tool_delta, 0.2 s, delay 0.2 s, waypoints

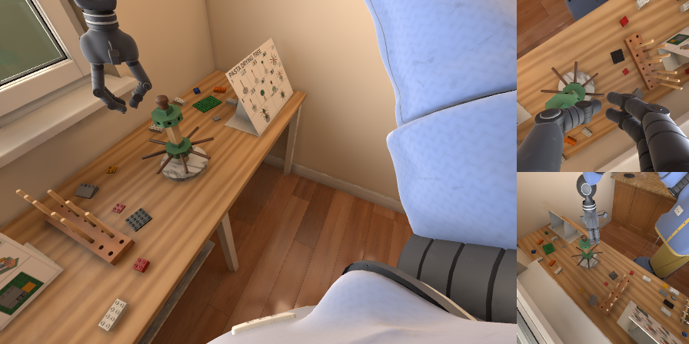R -353 344 538, -12 99 -8, -88 -14 -45, 7, tips 0 -14 173, 15 16 176, -15 16 176. Base. Camera 690, 0 76 65, 100 0 0

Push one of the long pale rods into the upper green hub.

R552588554480500458512t500492504i500504502m500504502 B500500500
